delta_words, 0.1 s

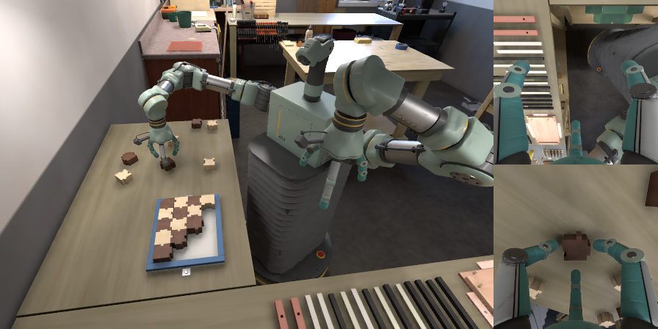R -311 647 807, 0 100 0, -24 0 97, 62, tips 0 -39 147, 34 19 147, -34 20 147. L 208 412 442, 0 100 0, -62 0 79, 142, tips 0 82 147, 71 -41 147, -71 -41 147. Base. Camera 703, 2 64 76, 100 -3 0

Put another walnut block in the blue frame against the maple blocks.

R right 1 down 4 close 1t500500500i500500500m500500500 L right 0 tipaway 0 B500500500
